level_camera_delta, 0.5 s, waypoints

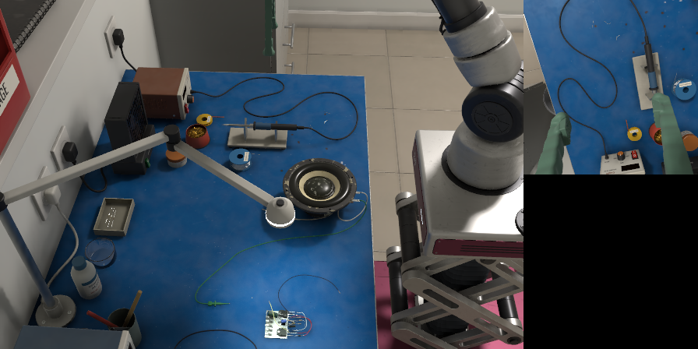R -4 846 1240, 0 100 0, -8 0 -100, 96. Camera 1092, -2 73 68, 100 3 0

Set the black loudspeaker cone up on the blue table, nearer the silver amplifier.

R497519472496503489500
